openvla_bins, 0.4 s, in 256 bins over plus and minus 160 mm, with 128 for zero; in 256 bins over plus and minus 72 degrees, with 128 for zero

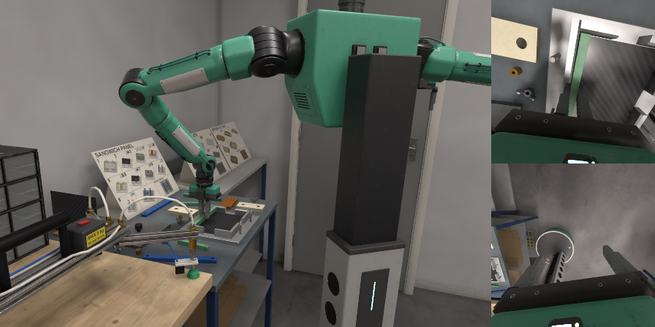R 700 -232 1403, -2 97 23, 100 4 -7, 110. L -159 201 1328, -2 97 23, 94 9 -31, 13. Base. Camera 550, 2 -97 -24

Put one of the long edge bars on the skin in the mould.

128 128 128 128 128 128 255 128 134 130 128 128 128 1 128 128 128
